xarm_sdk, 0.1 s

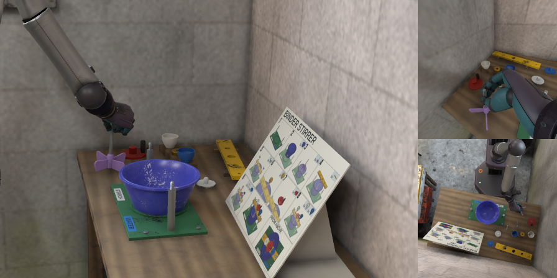R 495 207 138, -6 66 -75, 100 9 0, 3, tips 15 37 124, 24 55 125, 6 55 125, -10 40 62, -21 39 56. Base. Camera -10 -1604 746, 39 87 -32, 92 -39 4
arm.set_servo_cartesian([495.2, 207.1, 138.3, 179.9, -41.1, 95.4])
arm.set_gripper_position(25)
arm.move_thumb(15.1, 37.3, 123.6)
arm.move_index(24.0, 55.4, 125.0)
arm.move_middle(6.1, 55.0, 125.0)
arm.move_ring(-9.7, 40.1, 61.6)
arm.move_little(-20.6, 39.4, 55.5)
base.move(0.0, 0.0, 0.0)

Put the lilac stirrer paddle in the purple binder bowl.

arm.set_servo_cartesian([496.1, 198.0, 190.1, 180.1, -40.6, 92.0])
arm.set_gripper_position(0)
arm.move_thumb(16.4, 46.4, 120.6)
arm.move_index(23.0, 50.8, 123.6)
arm.move_middle(5.5, 50.1, 122.8)
arm.move_ring(-9.7, 40.1, 58.7)
arm.move_little(-20.3, 39.3, 54.3)
base.move(0.0, 0.1, 0.0)
